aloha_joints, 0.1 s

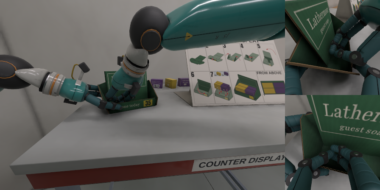R joints 100 33 -80 105 -131 59 -28, 499 132 29, 44 47 -77, 70 -72 -4, 0, tips 0 -5 141, 12 4 146, -12 1 145. L joints 27 55 -12 122 -109 43 -110, 497 154 29, 54 -70 -46, -81 -59 -7, 84, tips 0 50 146, 12 -51 146, -12 -51 146. Torso joints 430. Base. Head 7 19. Camera 195 11 158, 94 11 -32, 12 -99 0
[0.467, 0.960, -0.213, 2.128, -1.905, 0.754, -1.920, 0.67, 0.000, 0.050, 0.146, 0.012, -0.051, 0.146, -0.012, -0.051, 0.146, 1.742, 0.569, -1.400, 1.833, -2.295, 1.021, -0.486, 0.00, 0.000, -0.005, 0.141, 0.012, 0.004, 0.146, -0.012, 0.001, 0.145, 0.430, 0.000, 0.000, 0.000, 0.120, 0.328]

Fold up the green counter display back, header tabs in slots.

[0.468, 0.961, -0.213, 2.128, -1.907, 0.755, -1.918, 0.55, 0.000, 0.012, 0.138, 0.012, -0.023, 0.144, -0.012, -0.017, 0.142, 1.748, 0.566, -1.396, 1.822, -2.256, 1.018, -0.504, 0.02, 0.000, -0.015, 0.144, 0.012, 0.007, 0.148, -0.012, 0.004, 0.147, 0.430, 0.000, 0.000, 0.000, 0.120, 0.328]
